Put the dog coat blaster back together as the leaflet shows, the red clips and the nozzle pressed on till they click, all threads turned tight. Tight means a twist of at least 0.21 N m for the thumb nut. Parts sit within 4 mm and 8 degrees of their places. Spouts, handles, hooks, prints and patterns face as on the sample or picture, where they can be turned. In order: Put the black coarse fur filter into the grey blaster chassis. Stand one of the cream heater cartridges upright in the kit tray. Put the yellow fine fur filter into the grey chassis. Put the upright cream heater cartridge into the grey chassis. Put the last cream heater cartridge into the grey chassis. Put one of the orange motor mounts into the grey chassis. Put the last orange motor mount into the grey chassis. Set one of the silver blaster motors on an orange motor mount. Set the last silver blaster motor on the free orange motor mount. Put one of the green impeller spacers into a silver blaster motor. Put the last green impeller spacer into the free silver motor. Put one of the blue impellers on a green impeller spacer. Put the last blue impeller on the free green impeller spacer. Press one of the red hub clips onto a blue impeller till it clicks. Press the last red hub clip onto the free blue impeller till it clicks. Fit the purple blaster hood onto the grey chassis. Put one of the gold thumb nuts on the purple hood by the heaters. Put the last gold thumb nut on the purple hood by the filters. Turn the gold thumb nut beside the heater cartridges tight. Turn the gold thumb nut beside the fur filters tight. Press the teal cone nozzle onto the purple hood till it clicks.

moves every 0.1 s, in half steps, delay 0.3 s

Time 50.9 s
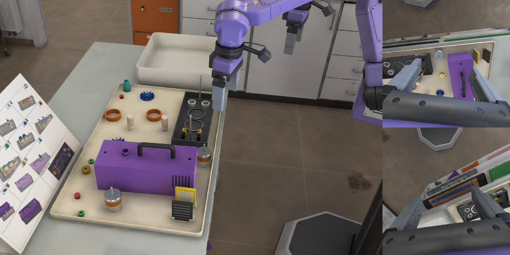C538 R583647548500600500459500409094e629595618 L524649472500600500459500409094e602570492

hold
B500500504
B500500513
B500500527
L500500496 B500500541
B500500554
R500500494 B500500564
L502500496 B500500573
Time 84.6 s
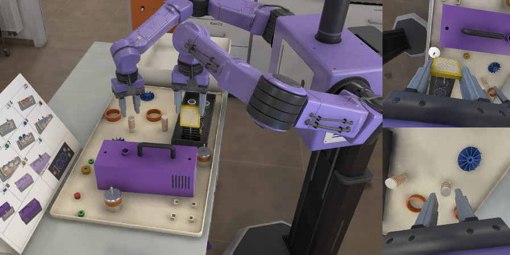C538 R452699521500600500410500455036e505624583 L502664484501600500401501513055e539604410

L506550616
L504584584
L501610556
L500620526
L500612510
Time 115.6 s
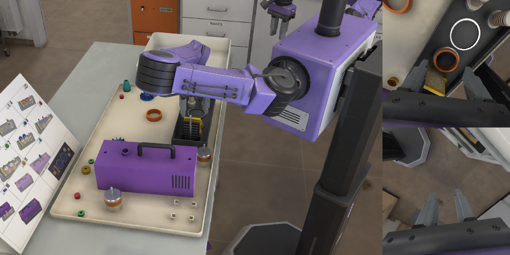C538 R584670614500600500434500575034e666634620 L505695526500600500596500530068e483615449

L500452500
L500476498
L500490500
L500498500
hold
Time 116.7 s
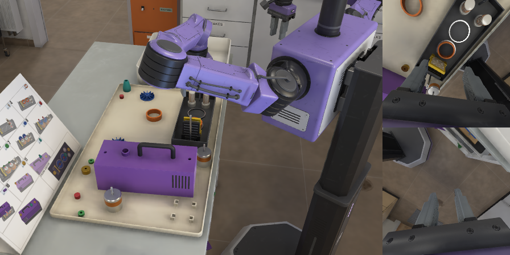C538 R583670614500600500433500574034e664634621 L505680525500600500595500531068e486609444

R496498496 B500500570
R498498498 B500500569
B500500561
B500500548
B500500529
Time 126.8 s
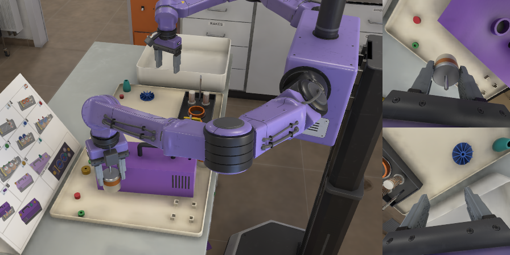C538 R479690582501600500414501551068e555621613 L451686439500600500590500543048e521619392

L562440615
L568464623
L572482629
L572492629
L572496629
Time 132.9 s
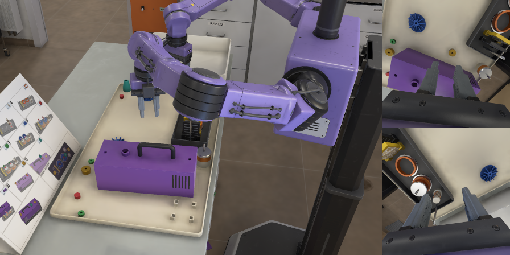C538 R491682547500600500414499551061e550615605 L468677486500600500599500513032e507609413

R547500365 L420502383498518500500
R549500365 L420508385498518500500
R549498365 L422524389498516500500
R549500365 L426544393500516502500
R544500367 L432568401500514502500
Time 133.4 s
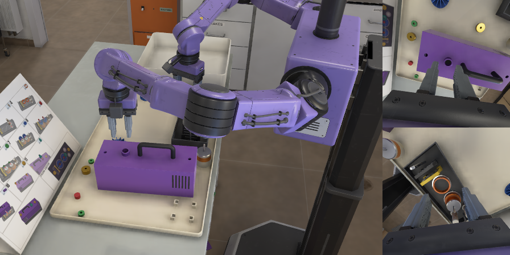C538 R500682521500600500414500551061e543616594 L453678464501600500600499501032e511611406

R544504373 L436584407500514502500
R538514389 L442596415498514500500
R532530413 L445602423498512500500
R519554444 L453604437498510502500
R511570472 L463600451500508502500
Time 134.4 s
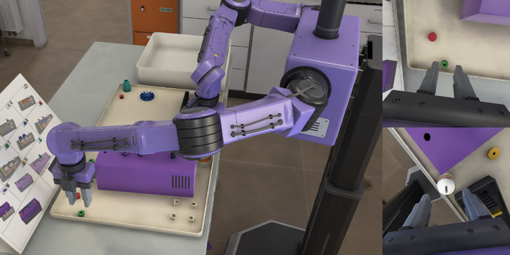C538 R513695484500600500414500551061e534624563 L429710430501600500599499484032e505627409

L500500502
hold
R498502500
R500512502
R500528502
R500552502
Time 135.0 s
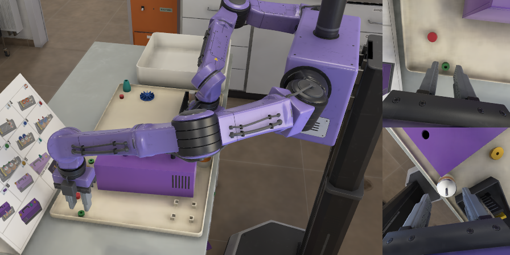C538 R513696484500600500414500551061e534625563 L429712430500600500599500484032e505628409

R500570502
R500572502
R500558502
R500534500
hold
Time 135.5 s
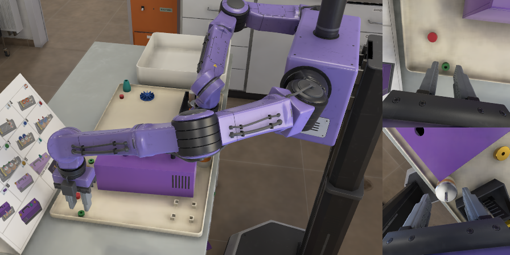C538 R513705484500600500414500551061e534630562 L429712430500600500599500484032e505628409

R500504500
hold
R500500502500500500479
hold
hold
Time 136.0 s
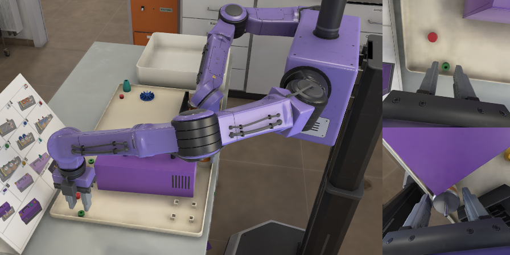C538 R513711484500600500414500551061e534633562 L429711430500600500599500484032e505628409

hold
R500492500500500500492
R500478500
R500452500
R500422500
R502390502
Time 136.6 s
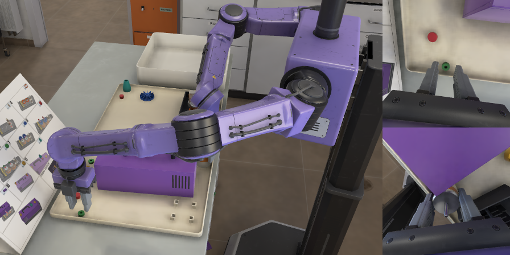C538 R513711484500600500414500551047e534632562 L429712430500600500599500484032e505628409

R500370504
R498366514
R495376534
R489400564
R484430596
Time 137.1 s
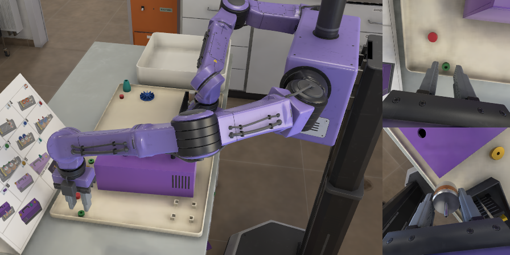C538 R513692484500600500414500551047e535621565 L429712430500600500599500484032e505628409

R478460622
R475482636
R475500636
R478518630
R482542608
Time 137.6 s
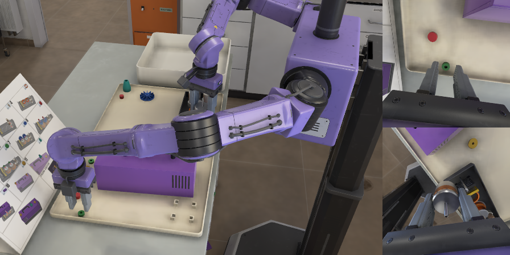C538 R510675500500600500414500551047e539613582 L429712430500600500599500484032e505628409

R484572582
R491596550
R496606526
R500592508
R502566502
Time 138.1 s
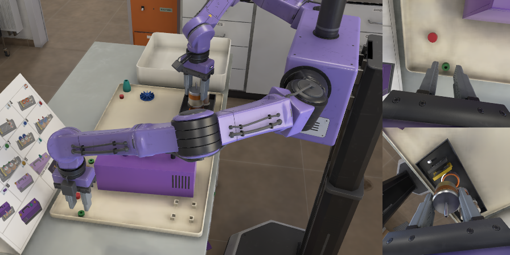C538 R505683524500600500414500551047e544617598 L429711431500600500599500484032e505628409

R502536500
hold
R500502500
hold
hold
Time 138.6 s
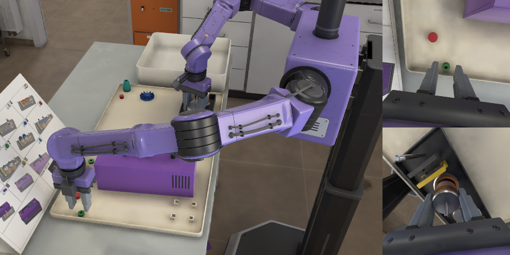C538 R505699526500600500414500551047e543624598 L429712430500600500599500484032e505628409

hold
R502506500
R502516502
R502526502
R500530502
R500530500
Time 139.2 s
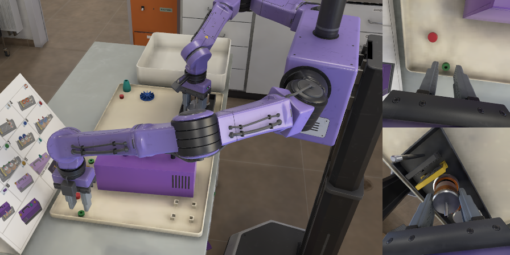C538 R505701526500600500414500551047e543625598 L429712430500600500599500484032e505628409

R502528500
R502518500
hold
hold
hold
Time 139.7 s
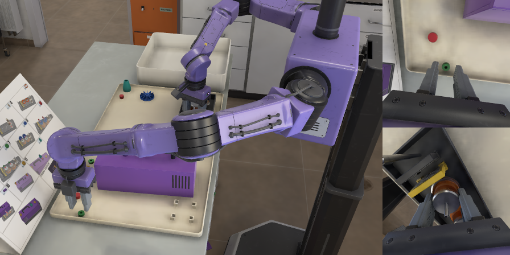C538 R505707526500600500414500551047e542628597 L429712430500600500599500484032e505628409

R500502500500500500512 L500512500
L502522502
L502534502
R500498500 L500536502
R500486500 L500526500
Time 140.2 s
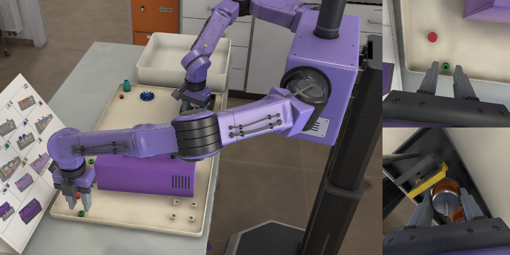C538 R505707526500600500414500551060e542628597 L429712430500600500599500484032e505628409

R500470500 L500514498500500500481
R500440502 L500502500
R500416504
R492408516
R479420534
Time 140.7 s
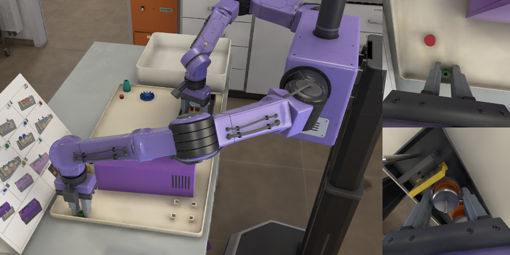C538 R505703526500600500414500551059e543626598 L429718431500600500599500484017e504631410

R461448561 L500500500500500500495
R444472587 L500498500
R432488607 L500486500
R426496617 L502468502
R424500619 L504436504
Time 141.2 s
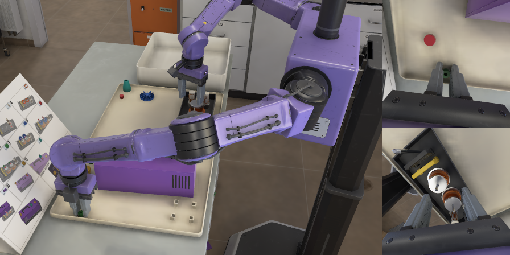C538 R499689534500600500414500551059e547618602 L429718430500600500599500484017e504631410

R424500621 L508410510
R424500621 L518388526
R424500619 L531382545
R430510611 L547392569
R436520599 L560410585
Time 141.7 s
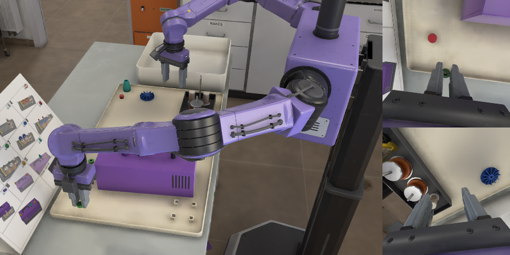C538 R483688559500600500414500551059e551619607 L430705432500600500599500484017e507624407

R453526573 L572438601e516474488
R467526549 L578460609
R484520524 L582482618
L582492620
L584498620
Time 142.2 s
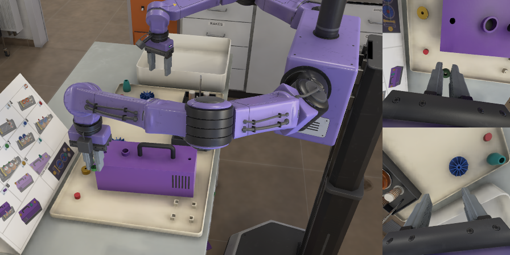C538 R471692578500600500414501551059e549622606 L442687450500600500599500484017e511616404

L582500620
L582500620
L582502620
L584500620
L584500620
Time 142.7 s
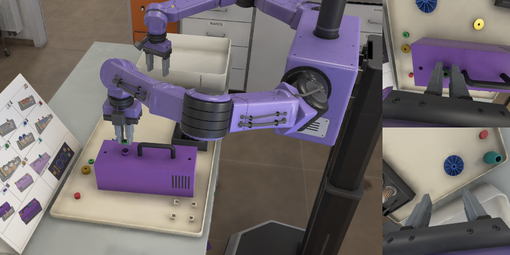C538 R470693579500600500414500551059e548623606 L459686475500600499599500484017e508613409

L584500618
L582500618
L582500618
L582500620
L582500620
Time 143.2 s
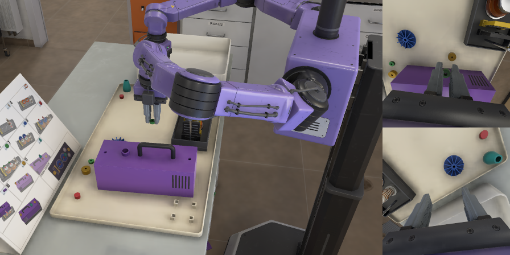C538 R470693579500600500414500551059e548623606 L477686499500600499599500484017e503610423

L582500620
L582500620
L580502617
L574510609
L566518597
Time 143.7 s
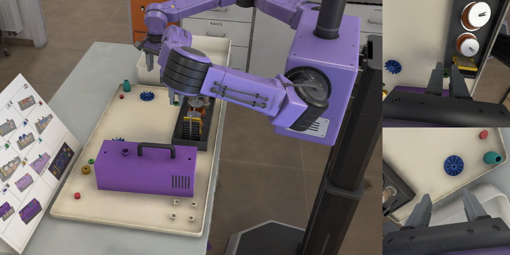C538 R470693579500600500414500551059e548623606 L494686525500600499599500484017e499609444

L551524573
L533526549
L516520524
hold
hold
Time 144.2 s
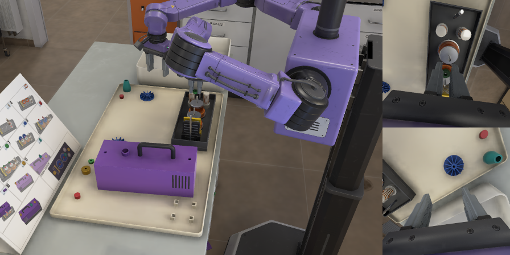C538 R470693580500600500414500551059e548623606 L507690543500600499599500484017e500612463

hold
hold
L500508502
L500518506
L500528504
L500532504
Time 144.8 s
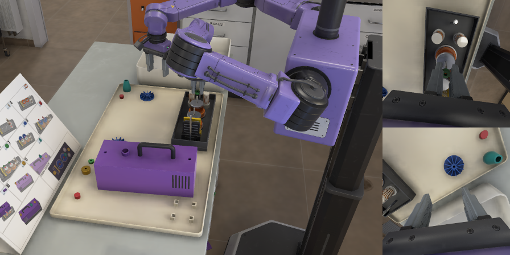C538 R470693579500600500414500551059e548623606 L507691545500600500599500484017e500613464

L500534500
L500534500
L500532500
L502528500
L500520500
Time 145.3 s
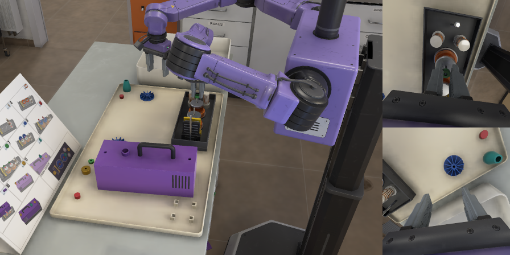C538 R470693579500600500414500551059e548623606 L507697545500600500599500484017e499616466

hold
hold
hold
L500500500500500500512
hold
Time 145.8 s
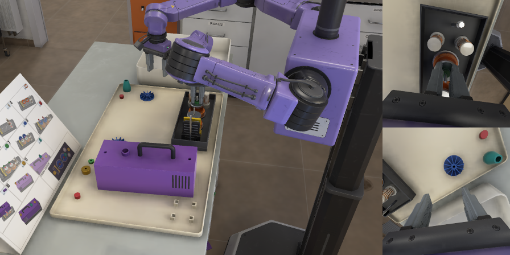C538 R470693579500600500414500551059e548623606 L507701545500600500599500484017e499618467

hold
hold
L502492500
L500480500
L500458500
L498436498
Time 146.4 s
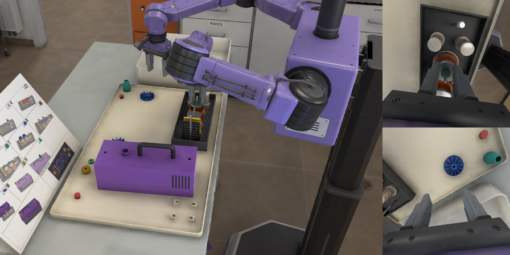C538 R470693579500600500414500551059e548623606 L507702545500600500599500484029e499618467

L488430490500494500500
L470444475500486500500
L447466457500472500500
L425486441498462500500
L409496430498454500497
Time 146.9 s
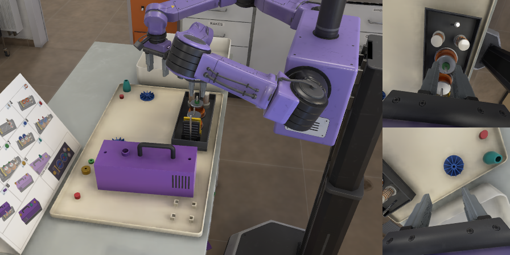C538 R470693579500600500414500551059e548623606 L506691545500600500599500485029e500613463

L401500426498450500500
L401500426500450500500
L401500424500450500500
L403500424500450500500
L403500424500450502500
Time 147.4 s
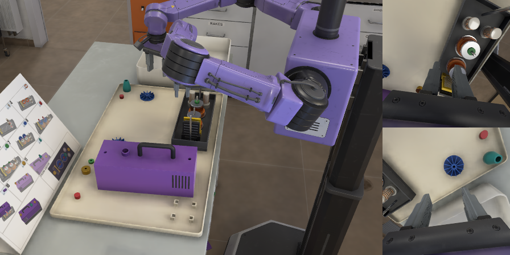C538 R470693579500600500414500551059e548623606 L490688532500600500599500514026e498612450

L403500426500450502500
L401500426498450502500
L401500426498450500500
L401498424498452500500
L403500424500452500500
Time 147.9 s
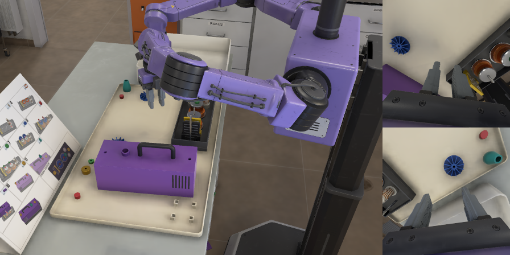C538 R470693579500600500414500551059e548623606 L469689516500600500587500549026e498614439

L403500424500450500500
L403508426500450502500
L401520426500450502500
L405542428500452502500
L409568430500454500500
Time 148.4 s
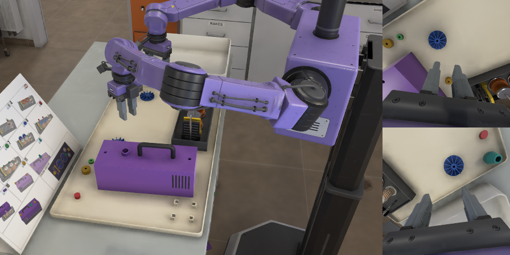C538 R470693579500600500414500551059e548623606 L449689500501600500564499577026e498617434

L417586436500458500500
L427598445498464502500
L447588459498472502500
L468568477
L488540492
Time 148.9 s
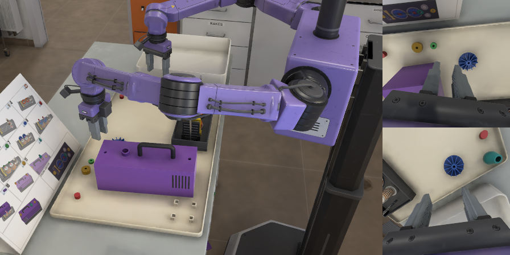C538 R470693579500600500414500551059e548623606 L429700485501600501534499594026e495627438

L498520500
hold
hold
hold
L500510502500492500500
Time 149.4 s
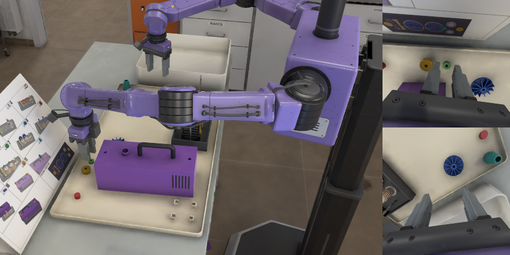C538 R470693579500600500414500551059e548623606 L424711481501600500525500597026e494634442

L500522500500484500500
L500534500500482500500
L500536500
L500526500
hold
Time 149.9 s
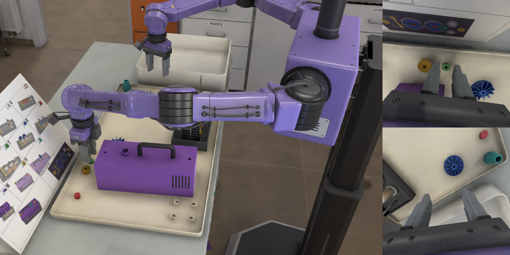C538 R470693579500600500414500551059e548623606 L424714481501600500519500598026e494635443

hold
hold
L502500500500500500486
hold
L500500500
hold
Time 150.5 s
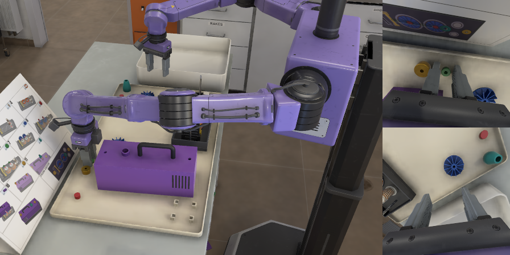C538 R470693579500600500414500551059e548623606 L424718481500600500517500599026e494637443

L500492500
L500480500
L500456500
L500426500
L504398502
L510380506
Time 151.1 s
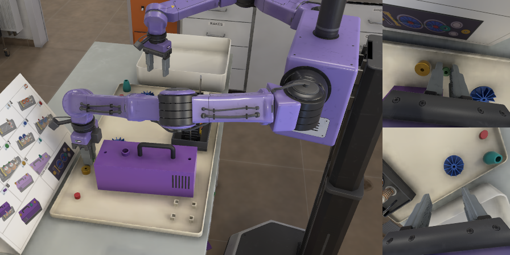C538 R470693579500600500414500551059e548623606 L424715481500600500517500599017e494636443

L528382515
L550400527
L575428541
L599458554
L615480562
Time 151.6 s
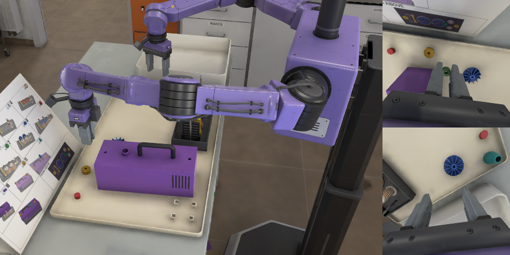C538 R470693579500600500414500551059e548623606 L427693483500600500517500599017e496623437

L623494566
L625500568
L625502568
L625502570
L625502570
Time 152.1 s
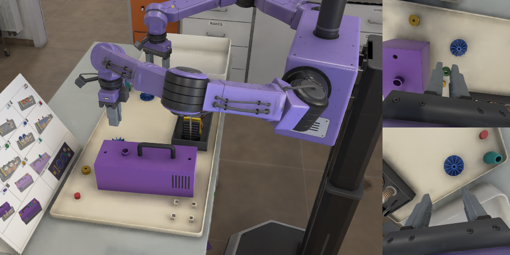C538 R470693579500600500414500551059e548623606 L450687496500600500517501599017e499615430

L625502570
L625502570
L625500568
L625500568
L617504564
